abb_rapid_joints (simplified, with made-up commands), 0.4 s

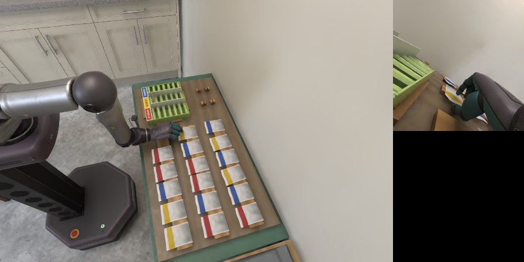R joints 18 76 14 110 -12 -83 -14, 598 -4 40, 70 0 -72, 72 0 70, 13, tips 15 27 124, 15 66 125, 7 44 74, -10 40 66, -21 39 59. Torso joints 710. Base. Camera 519 -515 808, 18 54 -82, 96 -26 3
MoveAbsJ [18.4,76.1,14.0,109.7,-12.4,-83.4,-14.4], v10, fine, tool0;
g_MoveTo 12.6;
Set_thumb [14.7,27.4,124.3];
Set_index [15.0,66.1,125.0];
Set_middle [6.5,44.0,73.8];
Set_ring [-10.0,40.4,65.9];
Set_little [-21.1,39.3,59.4];
Set_torso [709.8];
Set_base [0.0,0.0,0.0];

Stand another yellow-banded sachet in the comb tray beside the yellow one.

MoveAbsJ [18.0,76.2,14.1,107.7,-12.0,-81.5,-14.2], v30, fine, tool0;
g_MoveTo 13.0;
Set_thumb [14.8,27.2,124.3];
Set_index [15.7,66.4,125.9];
Set_middle [6.5,44.0,73.9];
Set_ring [-10.2,40.6,65.7];
Set_little [-20.4,39.7,58.9];
Set_base [-0.2,0.0,0.0];
